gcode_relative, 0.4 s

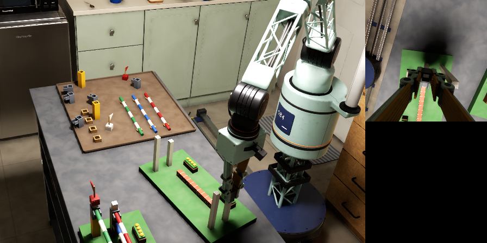R 747 514 149, 0 0 -100, 98 21 0, 23. Base. Camera 1380 1344 1122, -38 -72 -58, -91 41 9

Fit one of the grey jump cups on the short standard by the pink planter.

G91 G1 X-0.1 Y-0.2 Z-61.5 A0.0 B0.0 C0.0 S13.8
